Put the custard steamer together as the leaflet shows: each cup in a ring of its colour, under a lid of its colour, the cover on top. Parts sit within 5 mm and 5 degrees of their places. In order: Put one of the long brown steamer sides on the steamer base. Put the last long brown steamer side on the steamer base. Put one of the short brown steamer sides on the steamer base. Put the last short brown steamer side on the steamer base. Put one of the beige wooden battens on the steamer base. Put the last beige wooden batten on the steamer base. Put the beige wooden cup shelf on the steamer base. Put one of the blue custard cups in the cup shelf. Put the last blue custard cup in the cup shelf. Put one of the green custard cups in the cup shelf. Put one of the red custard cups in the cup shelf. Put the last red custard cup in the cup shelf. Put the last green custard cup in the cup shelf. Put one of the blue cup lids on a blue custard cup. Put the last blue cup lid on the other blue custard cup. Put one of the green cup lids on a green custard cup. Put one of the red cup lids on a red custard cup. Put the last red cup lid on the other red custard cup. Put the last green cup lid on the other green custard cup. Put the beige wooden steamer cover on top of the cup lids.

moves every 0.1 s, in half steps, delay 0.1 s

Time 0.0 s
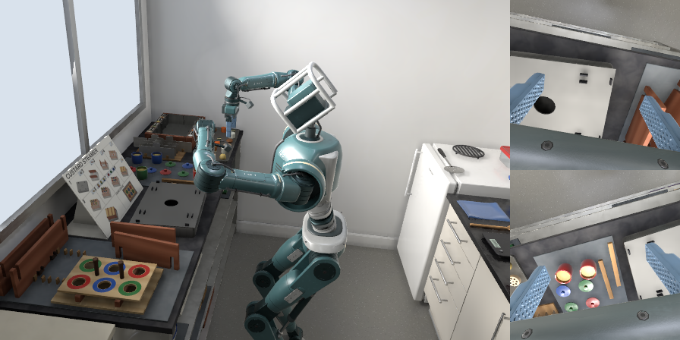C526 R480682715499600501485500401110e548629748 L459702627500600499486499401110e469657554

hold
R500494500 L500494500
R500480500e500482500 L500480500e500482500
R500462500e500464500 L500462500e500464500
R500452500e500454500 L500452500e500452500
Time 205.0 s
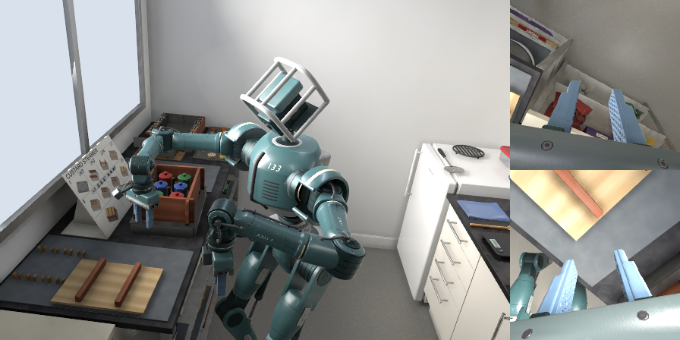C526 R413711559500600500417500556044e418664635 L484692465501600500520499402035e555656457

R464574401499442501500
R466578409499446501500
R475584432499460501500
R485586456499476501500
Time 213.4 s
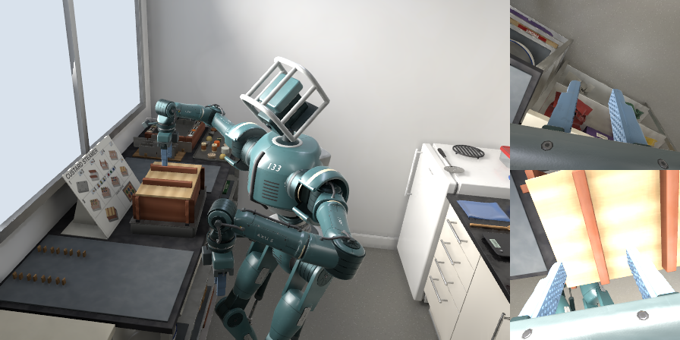C526 R420689644499600501506499600069e461660701 L484692465501600500520500402035e555656457

hold
hold
hold
hold
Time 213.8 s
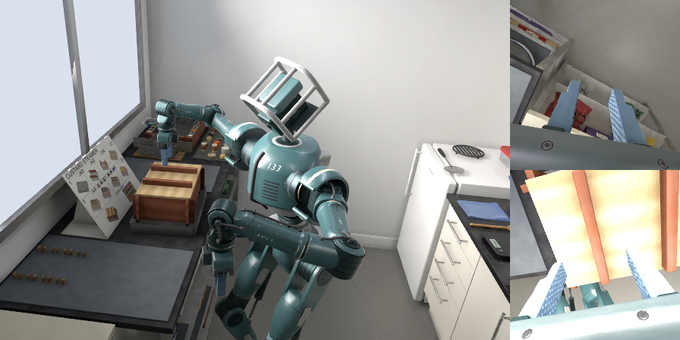C526 R420689644499600501506499600069e461660701 L484692465501600500520500402035e555656457

hold
hold
hold
hold
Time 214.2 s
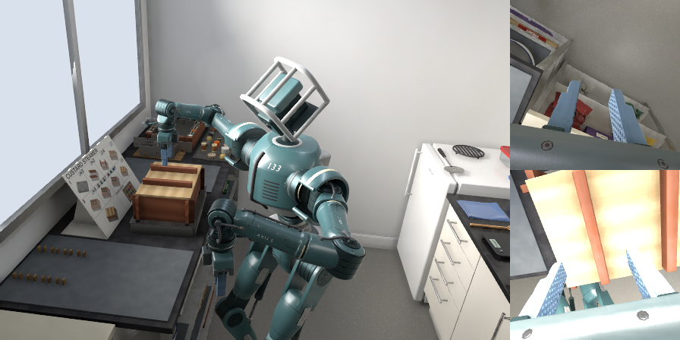C526 R420689644499600501506499600069e461660701 L484692465501600500520500402035e555656457

done
